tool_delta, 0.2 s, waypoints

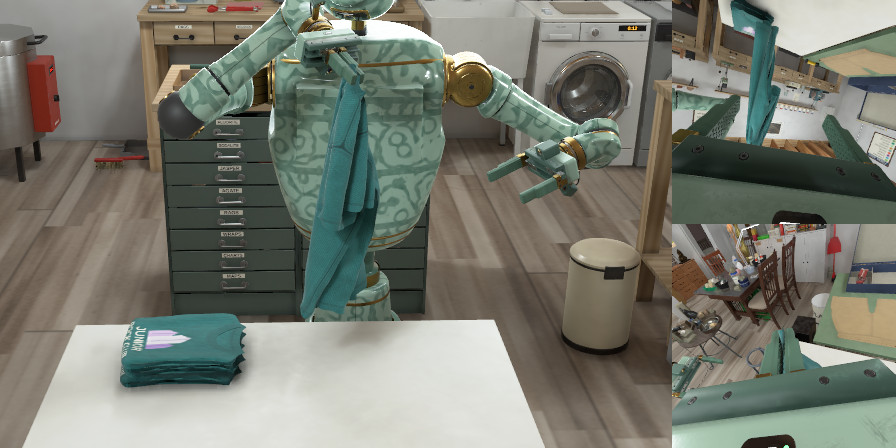R 35 408 1655, 49 35 -80, -85 0 -52, 5. L 337 639 1735, -88 33 -35, 37 1 -93, 110. Base. Camera 1803, 0 38 92, 100 -1 0

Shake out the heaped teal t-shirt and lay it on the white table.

R499502501500500500499 L488504494503494502500
